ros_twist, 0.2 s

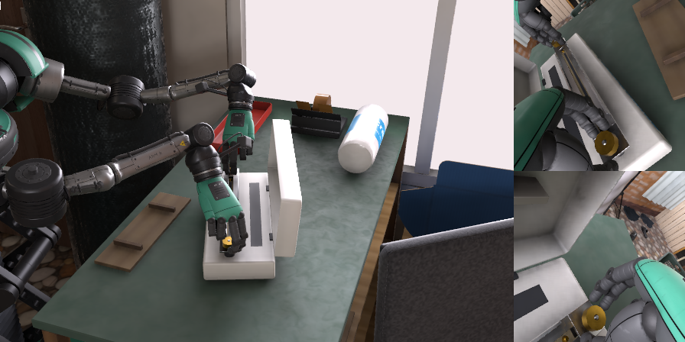R 651 -93 86, -1 -1 -100, 62 -78 0, 34, tips 14 21 124, 24 71 126, 6 70 126, -10 42 58, -22 41 53. L 603 216 88, -1 0 -100, -5 100 0, 34, tips 15 -23 124, 24 -72 125, 6 -71 125, -10 -41 58, -22 -41 52. Base. Camera 854 -1092 847, -12 85 -50, 99 14 -1

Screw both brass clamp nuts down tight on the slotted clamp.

right_twist: {linear: {x: 0.000, y: -0.001, z: 0.000}, angular: {x: 0.03, y: -0.01, z: 2.09}}
right_gripper: {position: 0.036}
right_thumb: {thumb_x: 0.005, thumb_y: 0.009, thumb_z: 0.000}
right_index: {index_x: 0.001, index_y: -0.005, index_z: -0.001}
right_middle: {middle_x: 0.000, middle_y: 0.000, middle_z: 0.000}
right_ring: {ring_x: 0.001, ring_y: 0.002, ring_z: 0.010}
right_little: {little_x: 0.004, little_y: -0.010, little_z: 0.005}
left_twist: {linear: {x: -0.002, y: 0.005, z: 0.003}, angular: {x: 0.00, y: 0.03, z: 2.11}}
left_gripper: {position: 0.036}
left_thumb: {thumb_x: 0.000, thumb_y: 0.000, thumb_z: 0.000}
left_index: {index_x: 0.000, index_y: 0.000, index_z: 0.000}
left_middle: {middle_x: 0.000, middle_y: 0.005, middle_z: -0.002}
left_ring: {ring_x: 0.001, ring_y: -0.006, ring_z: 0.005}
left_little: {little_x: -0.005, little_y: -0.003, little_z: 0.007}
cmd_vel: {linear: {x: 0.000, y: 0.000}, angular: {z: 0.00}}
